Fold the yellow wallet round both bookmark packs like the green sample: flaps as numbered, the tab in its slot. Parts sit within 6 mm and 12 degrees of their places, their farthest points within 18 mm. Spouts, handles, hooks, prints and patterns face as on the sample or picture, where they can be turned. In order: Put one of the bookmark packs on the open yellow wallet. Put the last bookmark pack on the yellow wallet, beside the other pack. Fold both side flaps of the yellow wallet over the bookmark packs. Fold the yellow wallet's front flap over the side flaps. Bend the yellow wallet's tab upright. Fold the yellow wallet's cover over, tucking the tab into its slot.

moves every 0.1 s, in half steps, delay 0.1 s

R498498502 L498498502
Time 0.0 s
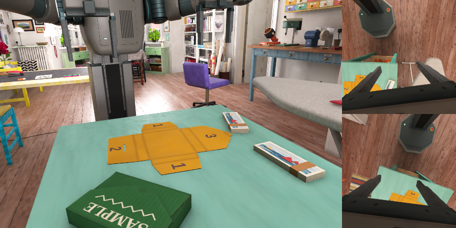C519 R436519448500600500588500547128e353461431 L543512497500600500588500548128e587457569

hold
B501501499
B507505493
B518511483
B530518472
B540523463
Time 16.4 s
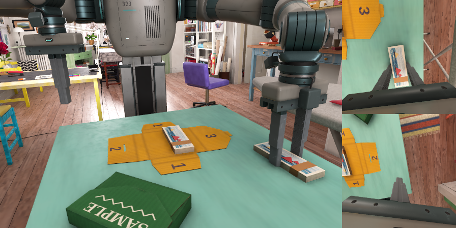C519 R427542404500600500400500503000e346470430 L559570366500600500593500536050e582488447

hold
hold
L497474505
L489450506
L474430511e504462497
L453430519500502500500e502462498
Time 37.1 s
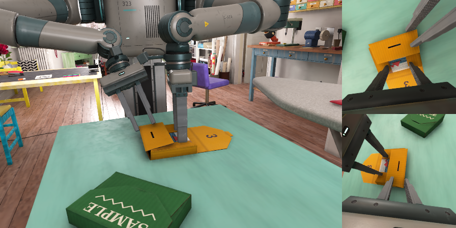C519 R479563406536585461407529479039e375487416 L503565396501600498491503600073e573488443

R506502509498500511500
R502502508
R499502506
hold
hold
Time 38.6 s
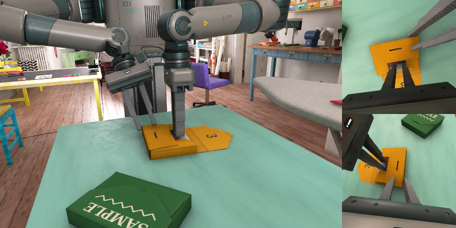C519 R480563407532586460406525479033e378486415 L502565397500600500482500598020e573489443

hold
hold
hold
R501502504 L501498504
R501504504 L501494504
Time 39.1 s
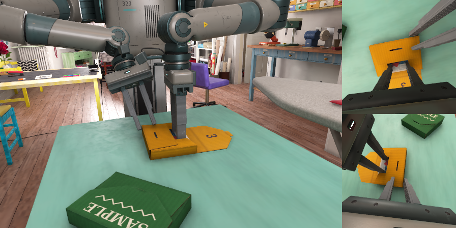C519 R480563407532586460406525479033e378486415 L502565397500600500482500598048e573488443

L501490504
R501506504 L501486504
L500482502
L500478502
L502478502
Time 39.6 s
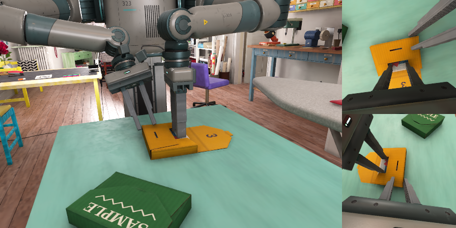C519 R480563407532586460406525479033e378486415 L502563397500600500482500598048e573487443

L504480501
L506482501
L507484503
L507488503
L509490504
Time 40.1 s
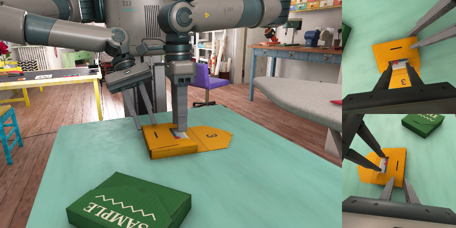C519 R480563407532586460406525479033e378486415 L503560397500600500482500598048e574485443

L511492504
L515494505500506500500
L518496507500514500500
L522496506500532500500
L524496508500550500500e518492509
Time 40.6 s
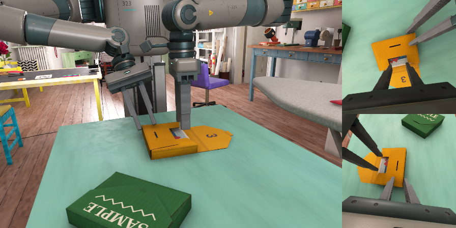C519 R480563407532586460406525479033e378486415 L506559398500600500489500599048e577485444

L526496507500564500500e518492509
L528498507500572500500e520492510
L530498508500576500500e523494512
L532498508500578500460e525492514
L534496510500582500460e525492514
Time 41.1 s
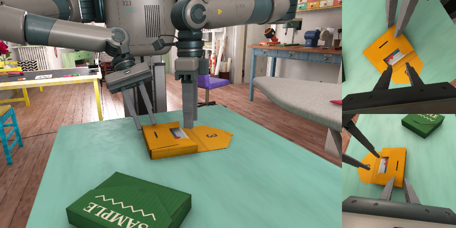C519 R480563407532586460406525479033e378486415 L511558399500600500538500593037e582483447

L536496507500586500463e525490514
L534498510502590500500
L534498510502594500500
L534498510502598500500
L534498508500602500500
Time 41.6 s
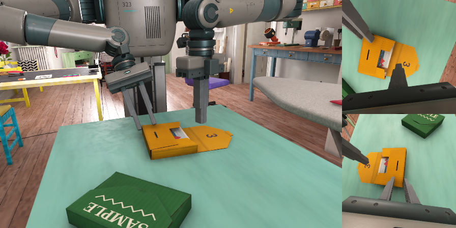C519 R480563407532586460406525479033e378487415 L518558401500600500586500551000e587481450

L534498508500604500500e521492514
L534498510500608500500e521488514
L534498510500612500500
L534500510500614500500
L534500510502616500500
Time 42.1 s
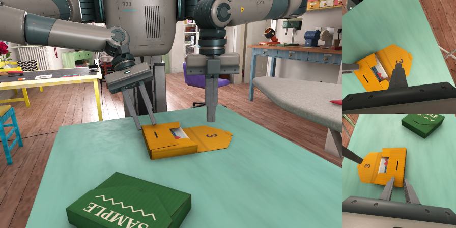C519 R480563407532586460406525479033e378486415 L526558402500600500597500477000e592479454

L534500508502616500500
L534500510502616498500e517494513
L534502510500616500500e517492513
L534504510500614500500
L534504508500612500500
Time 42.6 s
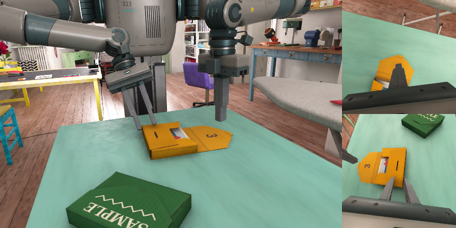C519 R480563407532586460406525479033e378486415 L533559404501600501550500413000e597478457

L532506508500610500500
L532508508502608500500
L530512508502604500500e515498513
L528514507502600500500
L524514508500596500500
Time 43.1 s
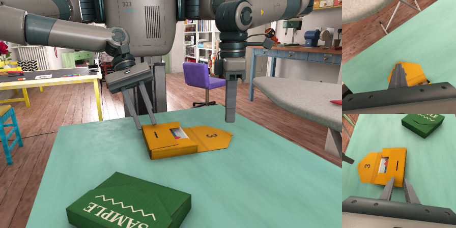C519 R480563407532586460406525479033e378486415 L539561405501600501476501403000e601478461

L520516506500592500500
L517518505500588500500
L513520504502584500500
L511522504502580500500e498506498
L507520505502576500500
